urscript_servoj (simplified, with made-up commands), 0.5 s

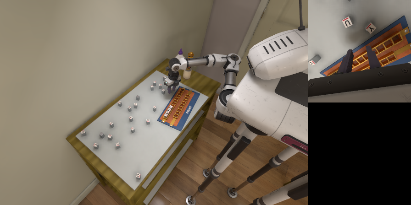R joints 74 100 -84 123 102 -90 63, 631 -74 85, 0 1 -100, -23 -97 -1, 33. Torso joints 687. Base. Camera 191 680 967, 40 -51 -76, -78 -63 1
servoj([1.2831, 1.7476, -1.4585, 2.1482, 1.7845, -1.5624, 1.1046])
rq_move(177)
set_torso([0.687])
set_base([0.000, 0.000, 0.0000])

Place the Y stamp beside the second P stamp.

servoj([1.2975, 1.7874, -1.5254, 2.0382, 1.7837, -1.5156, 1.7479])
set_base([0.000, 0.000, -0.0001])
